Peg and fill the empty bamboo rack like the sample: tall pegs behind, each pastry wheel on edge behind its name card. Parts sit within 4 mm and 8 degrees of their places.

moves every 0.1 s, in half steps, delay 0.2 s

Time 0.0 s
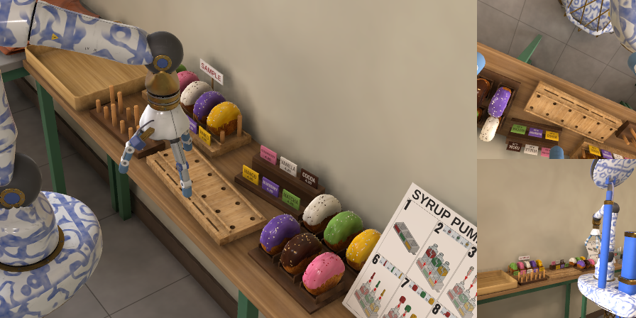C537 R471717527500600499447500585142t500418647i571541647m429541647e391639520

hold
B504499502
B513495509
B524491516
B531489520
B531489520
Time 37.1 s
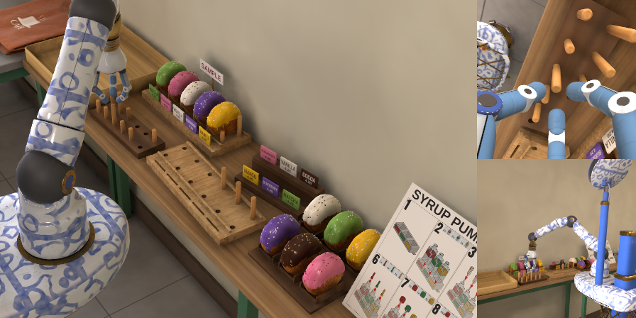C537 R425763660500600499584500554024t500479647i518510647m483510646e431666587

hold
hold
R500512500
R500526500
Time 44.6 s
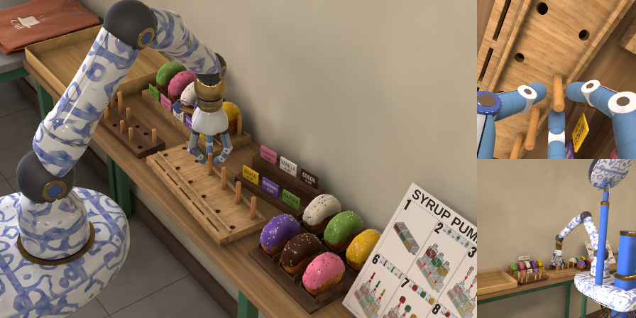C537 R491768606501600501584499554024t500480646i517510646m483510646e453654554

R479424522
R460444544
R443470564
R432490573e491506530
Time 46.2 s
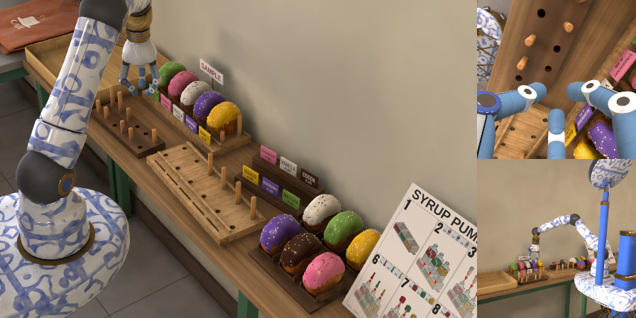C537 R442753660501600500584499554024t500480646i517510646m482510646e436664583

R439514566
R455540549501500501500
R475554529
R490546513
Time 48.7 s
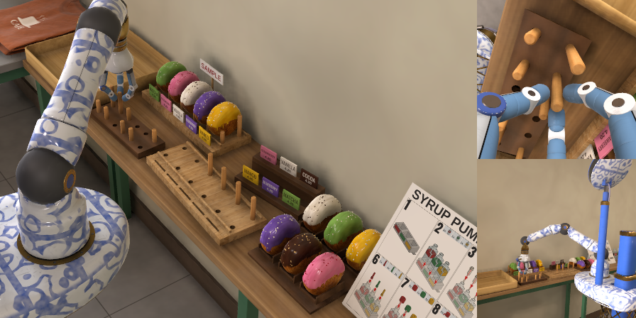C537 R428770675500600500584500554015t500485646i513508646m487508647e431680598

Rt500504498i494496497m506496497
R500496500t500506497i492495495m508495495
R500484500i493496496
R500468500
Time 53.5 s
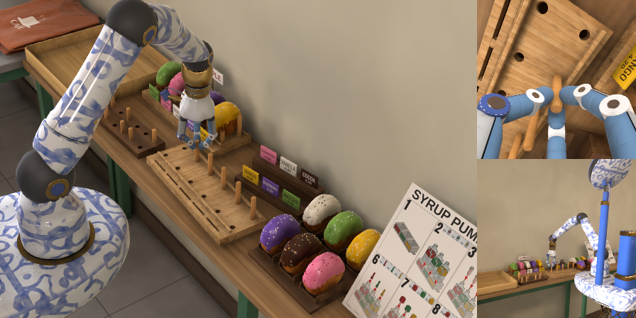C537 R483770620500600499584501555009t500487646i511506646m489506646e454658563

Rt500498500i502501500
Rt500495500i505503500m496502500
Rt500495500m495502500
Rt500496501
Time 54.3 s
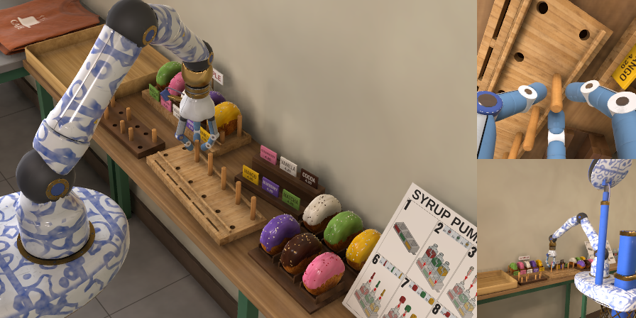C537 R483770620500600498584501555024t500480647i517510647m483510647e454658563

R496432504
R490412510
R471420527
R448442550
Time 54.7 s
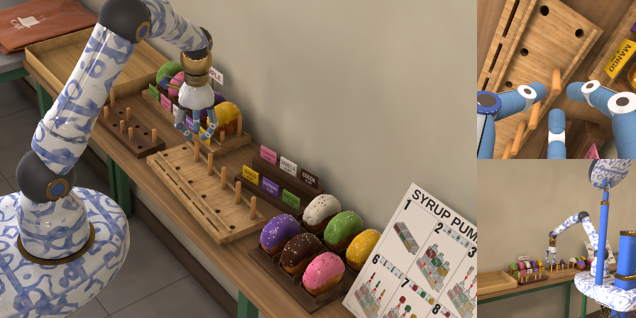C537 R482757621500600499584501555024t500479647i517510647m483510647e449654559

R432472570
R423490579
R422500580501500501500e491522547
R421500579e489524548
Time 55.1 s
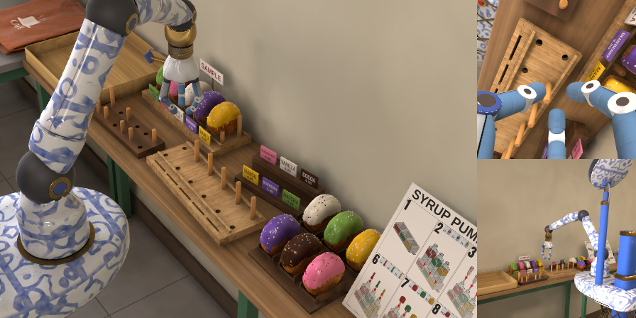C537 R469749634500600498584501554024t500479646i517510647m483510647e444654565

R422500580e485526553
R419500580e480530555
R419500580
R422500580
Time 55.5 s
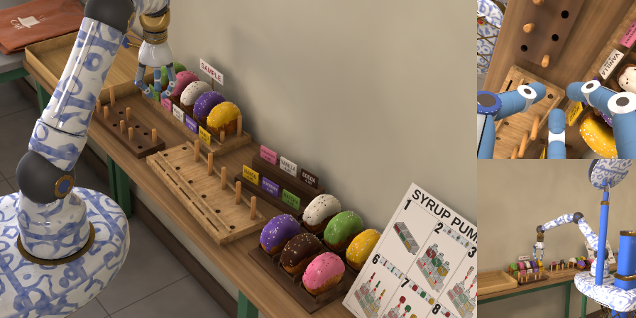C537 R452749651500600499584501554024t500479646i517510647m483510647e441660576

R422500580503500500500
R421502582
R421510579
R425524575
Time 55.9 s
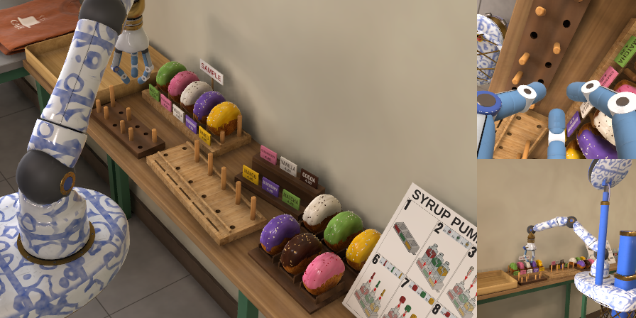C537 R436749668500600499584501554024t500479646i517510647m483510647e434669589

R439546563
R454560547
R475556526503500500500
R492542509
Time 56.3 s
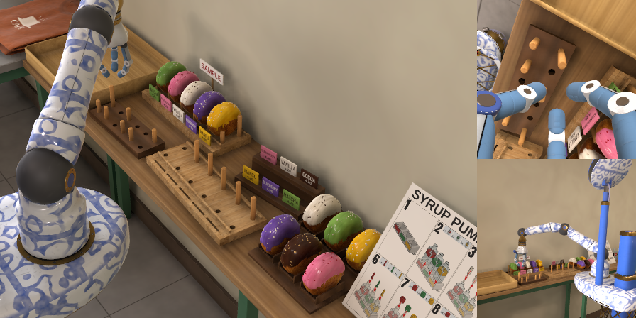C537 R422758682500600499584501554024t500479646i517510647m483510647e425684602

R499522501
hold
hold
hold
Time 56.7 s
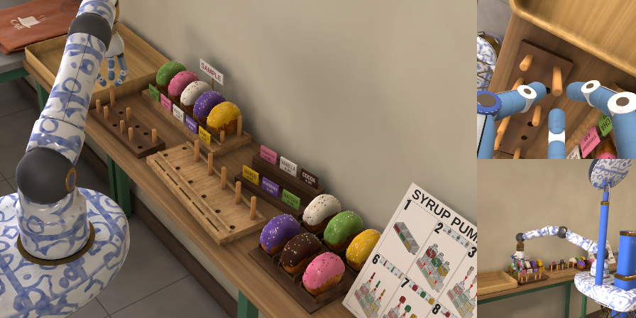C537 R421764683500600500584500554024t500479646i517510647m483510647e425687603

R503512500
R503526500
R501532499
R500530500
R500518500
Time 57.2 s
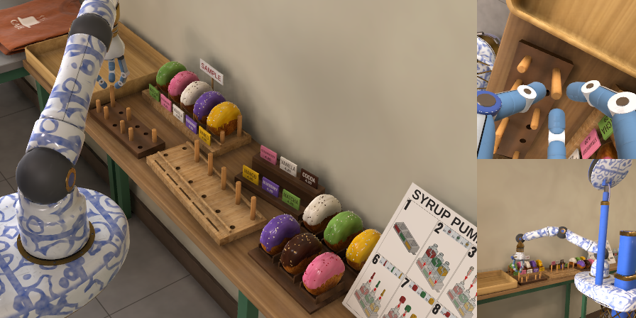C537 R421767683500600500584500554024t500479646i517510647m483510647e425688604

hold
hold
hold
R500500500t500505500i495497500m505497500
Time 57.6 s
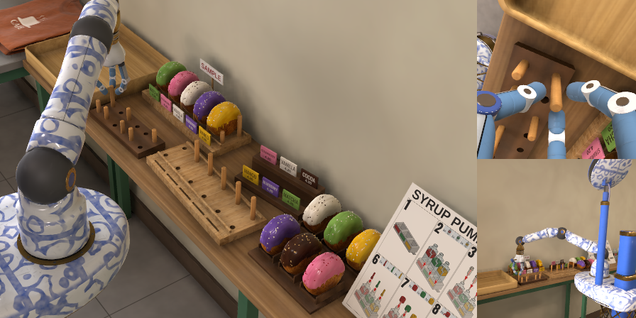C537 R421770683500600500584500554024t500479646i517510647m483510647e425689604

hold
Rt500505500m505497500
Rt500505500i495497500m505497500
Rt500501500i499499499m501499499
Rt500504498i494496497m506496497
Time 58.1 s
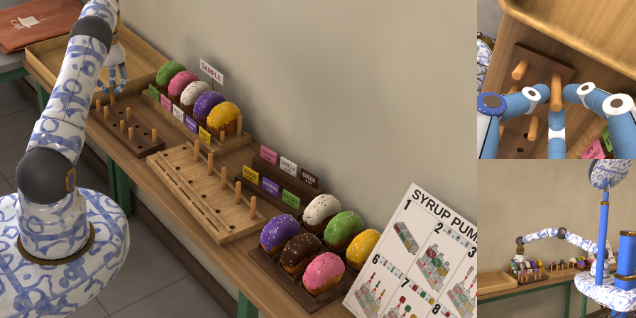C537 R421770683500600500584500554014t500485647i513508647m487508647e425689604

Rt500507497i491494495m509494495
Ri491495496m509495496
R500492500
R500478500i493496496
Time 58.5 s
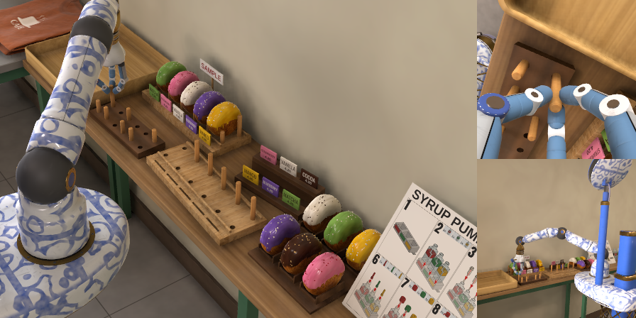C537 R421770683500600500584500554008t500487646i510505646m490506646e425689604

R501464499
R504456496
R518452481
R540454461
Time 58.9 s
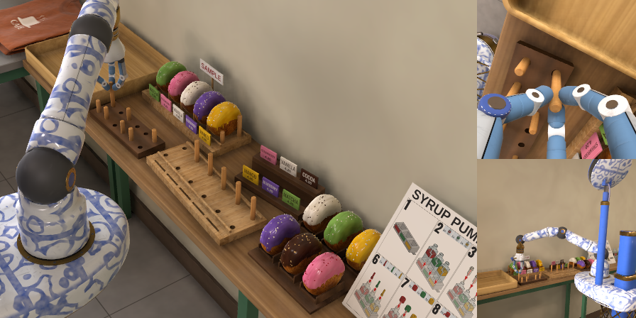C537 R422765683500600500584500554007t500487646i510506646m490506646e425686603

R560458444e545436451
R570468434
R573478431
R574486430
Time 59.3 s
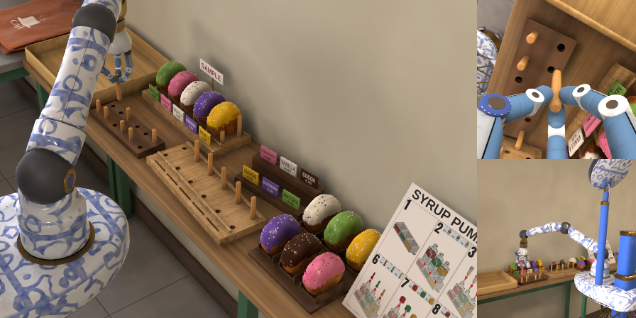C537 R431756674500600501584500554007t500487646i510506646m490506646e433673593

R577492430
R578496428
R575500428
R574504430
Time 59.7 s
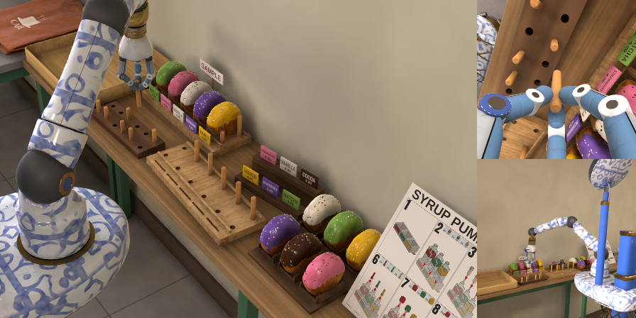C537 R446754659500600501584500554007t500487646i510506646m490506646e440664581

R575510431
R575516431499502499500
R571520435e529490461
R563526441
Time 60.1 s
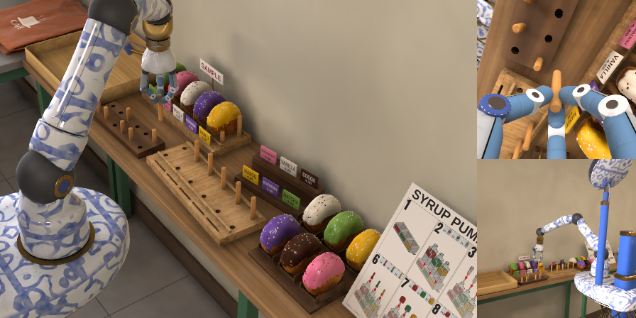C537 R462755644500600501584500554007t500487646i510506646m490506646e445658571

R546530455
R525530477
R510522493
hold
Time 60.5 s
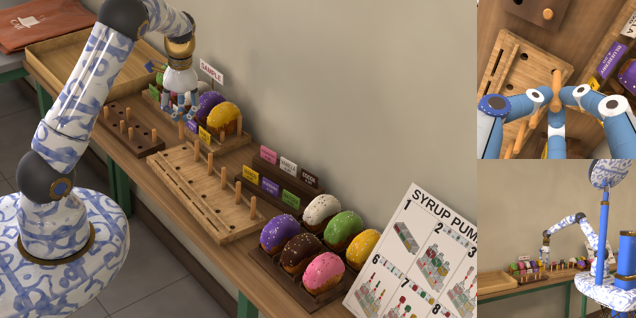C537 R474761633500600501584500554007t500487646i510506646m490506646e450658567

R499502499
hold
hold
R501502501499500501500
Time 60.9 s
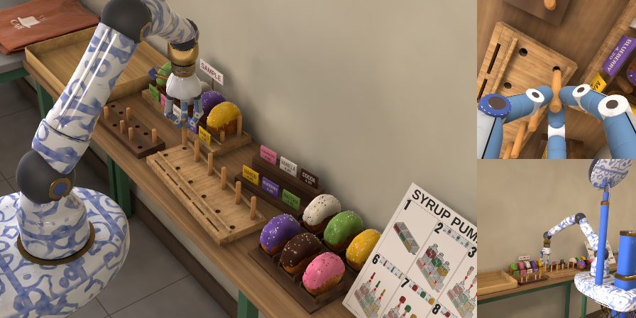C537 R474763633500600500584500554007t500487646i510506646m490506646e450659567

R501506501
R501510501497500503500
R500510500
R500510500
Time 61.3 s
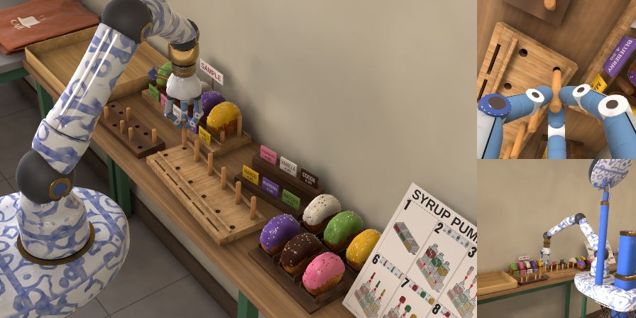C537 R474764633499600499584501554007t500487646i510506646m490506646e451660568

R500510500
R500510500
R500510500
R500510500
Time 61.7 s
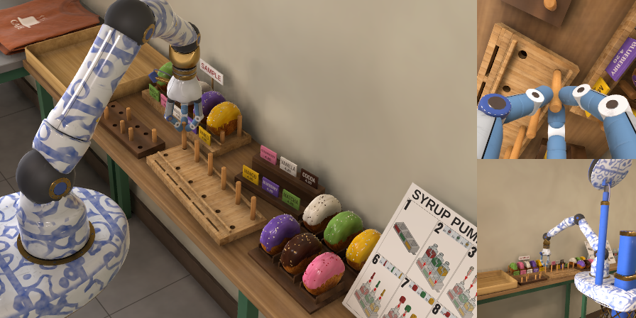C537 R474766633499600499584502554007t500487646i510506646m490506646e452661569

R500510500
R500510500
R499510499
R499508499
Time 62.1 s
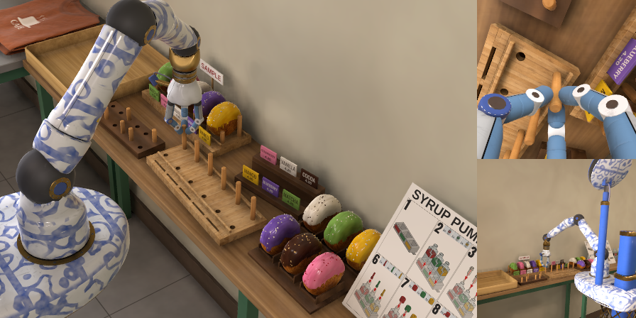C537 R474769633499600499584502554007t500487646i510506646m490506646e453662570

hold
hold
hold
Rt500503499i497498499m504497498
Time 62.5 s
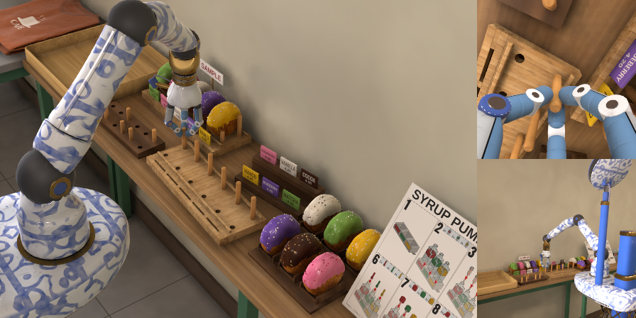C537 R474770633499600499584502554009t500487647i510506647m490506647e453662570

Rt500501500i499500500m501500500
Rt500499500i501500500m499501500
Rt500498500i501501500m499501500
Rt500498499i502501499m498501499
Rt500497500i503501500m497501500
Rt500495500i506503500m494503500
hold
Rt500497500i504503500
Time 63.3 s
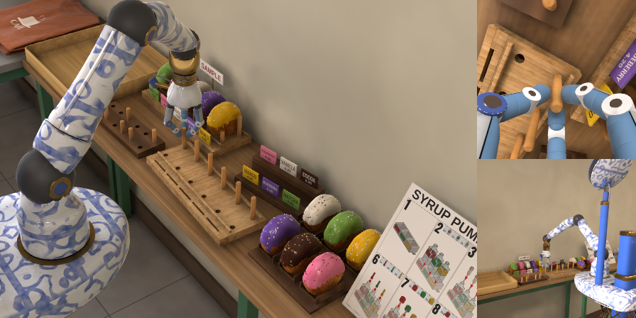C537 R474770633499600499584502554016t500483647i514507646m486508646e453662570

hold
R500492500m499501500
R500478500
R499456501
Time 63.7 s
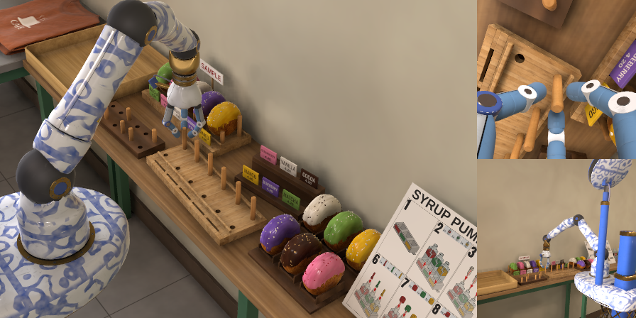C537 R474770633499600499584502554024t500480647i518510646m483510646e453662570

R493434502
R473436510501498499500
R442460525
R423492534
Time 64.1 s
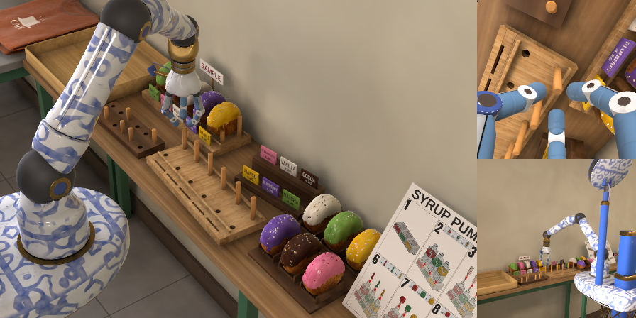C537 R472758634499600499584501554025t500480647i518510646m482510646e449657567

R420520534
R435544526501500499500
R459560519
R480560509
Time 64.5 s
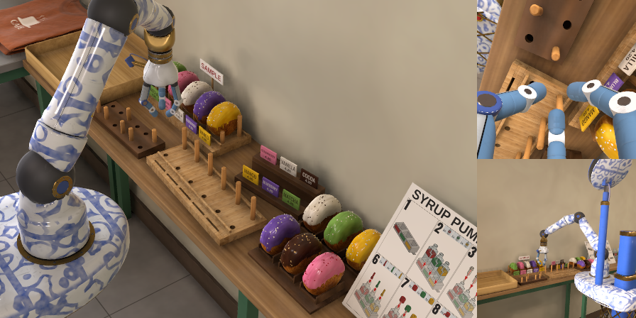C537 R457761641500600500584500554025t500480647i518510646m482510646e443658572

R493544502
R497524500
R500510500
hold
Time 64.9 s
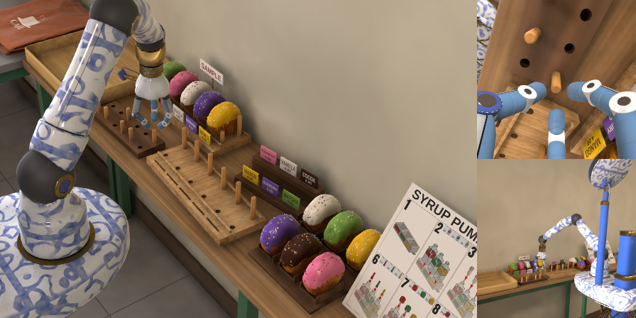C537 R454771642500600500584500554025t500480647i518510646m482510646e444661576

R501500499
hold
R500506500
R500518500
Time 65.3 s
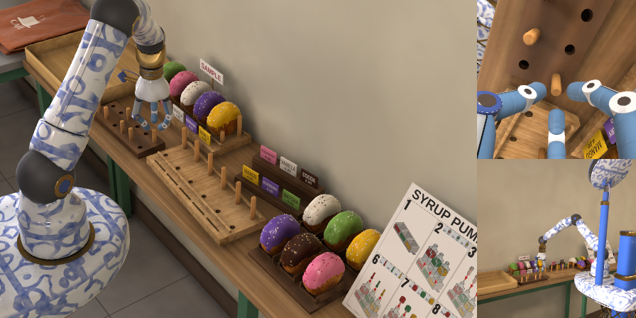C537 R454771642500600500584500554025t500480647i518510646m482510646e444662576

R500528500
R500532500
R500526500
hold
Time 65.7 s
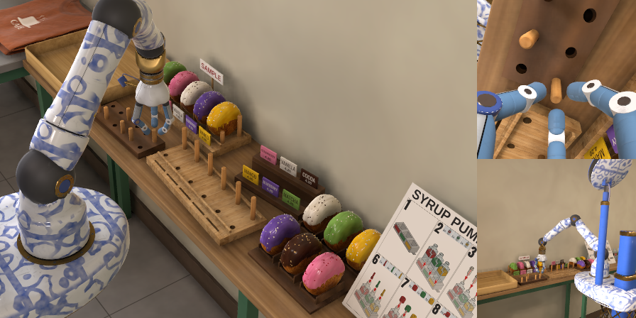C537 R454776642500600500584500554025t500480647i518510646m482510646e445664578

R499502499
hold
hold
Rt500505500i496498500m504498500
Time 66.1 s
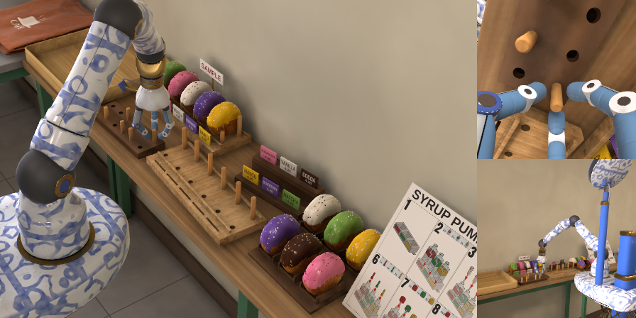C537 R454778642500600500584500554025t500480647i518510646m482510646e445664579

Ri492495500
Rt500505500i496498500m504497500
Rt500505500i496498500m504497500
Rt500504500i497498500m504497500
Rt500502499i497498499m503499499
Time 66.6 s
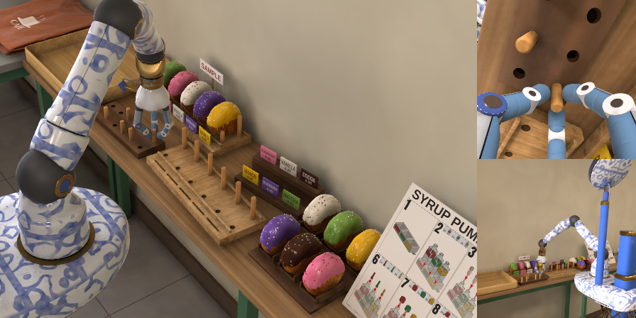C537 R454778642500600500584500554014t500485647i512507646m486508647e445664579

Rt500505498i493496497m507496497
Rt500506497i491495495m508496495
R500492500
R500478500m507496496
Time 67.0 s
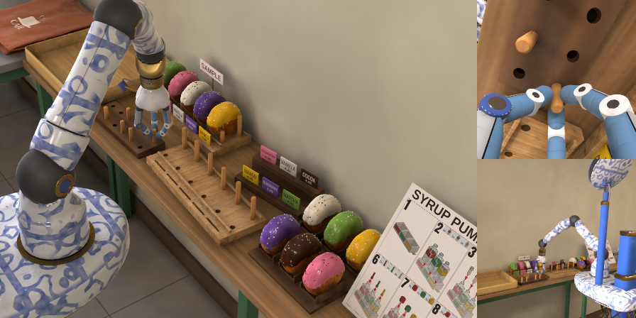C537 R454778642500600500584500554008t500488646i510506646m489506646e445664579

R503464497i493496496
R506456491
R517456474e504474465
R533460449e508468449
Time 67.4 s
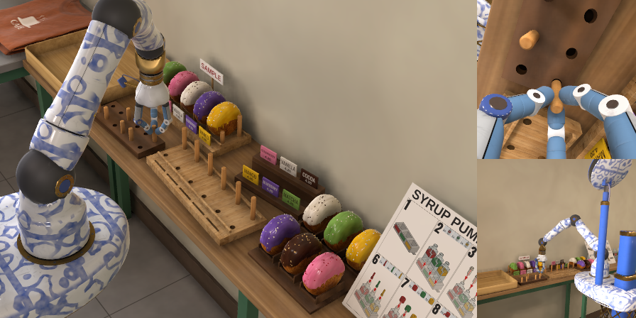C537 R454773642500600500584500554008t500489646i510506646m489506646e444661576

R547470423
R554482413
R555492411
R557498410
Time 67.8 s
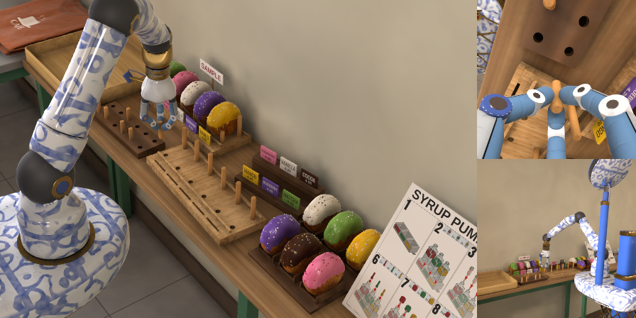C537 R461765629500600501584499554008t500489646i510506646m489506646e445654564

R555500409
R555500409
R555500411499502499500
R557500410
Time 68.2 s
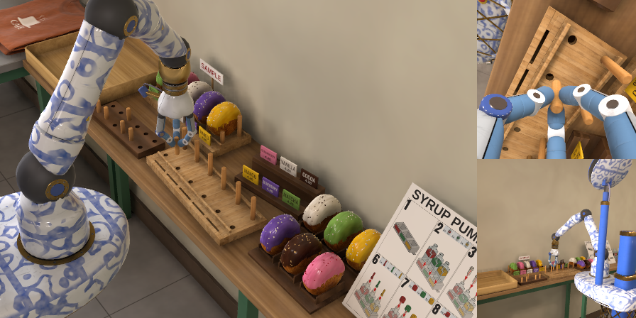C537 R473765610500600501584500555008t500489646i510506646m489506646e446650553

R557498410
R557498410
R555500409
R555500409
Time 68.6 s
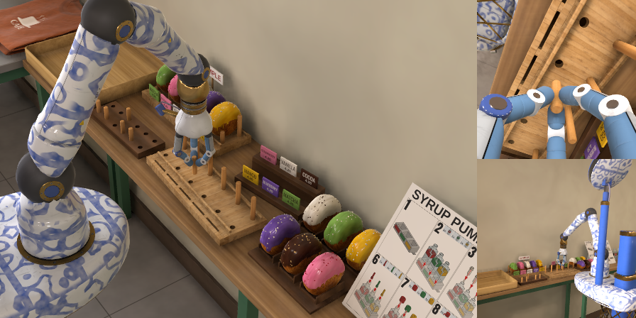C537 R485765591500600501584499554008t500489646i510506646m489506646e446647544

R555500409
R555498411e515502462
R553506417
R546516424
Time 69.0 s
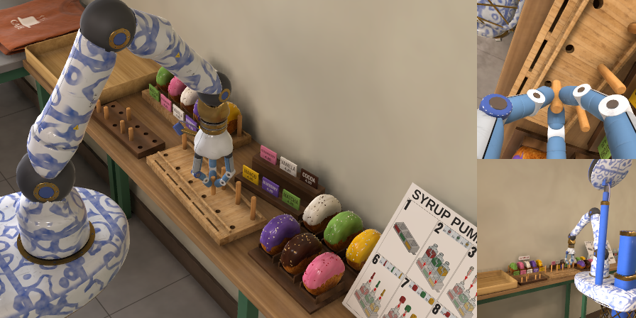C537 R496765572500600501584500554007t500489646i510506646m489506646e448647536

R533524446m506496497
R518528473
R506524491
R501512499
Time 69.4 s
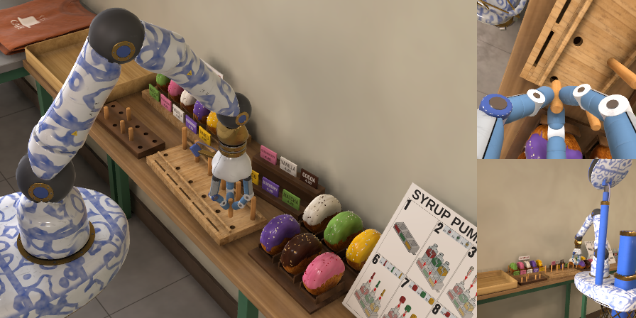C537 R505768558500600501584500554008t500489646i510506646m489506646e453649532

R500502500
hold
hold
R499502501
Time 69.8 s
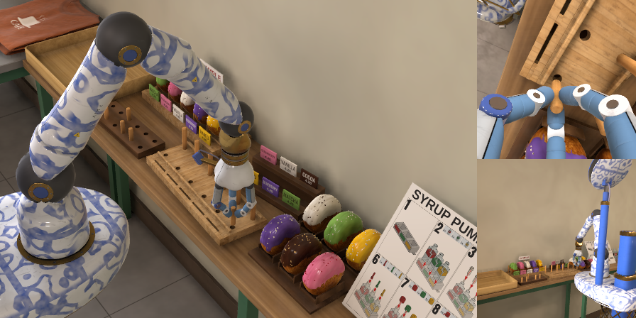C537 R505771558500600500584500554008t500489646i510506646m489506646e454650532

R499506501
R499508501501498501500
R500510500
R500510500500500500500
R501510501
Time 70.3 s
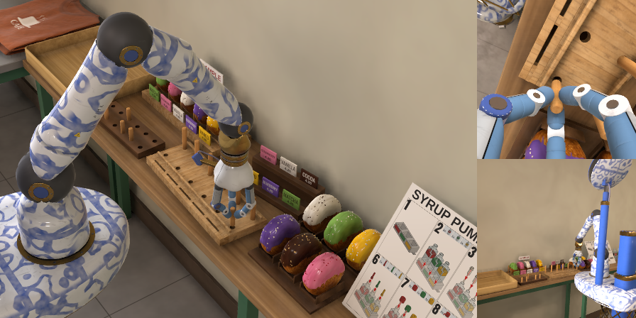C537 R505772558500600501584500554008t500489646i510506646m489506646e455651532

R500510500
R500510500
R500510500
R500510500
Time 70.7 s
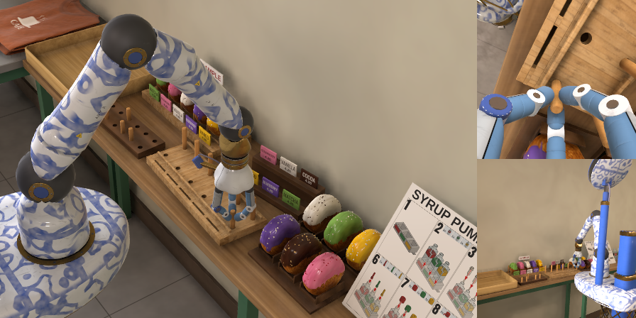C537 R505775558500600500584500554008t500489646i510506646m489506646e457651532

R500510500
R500510500
R500508500
hold
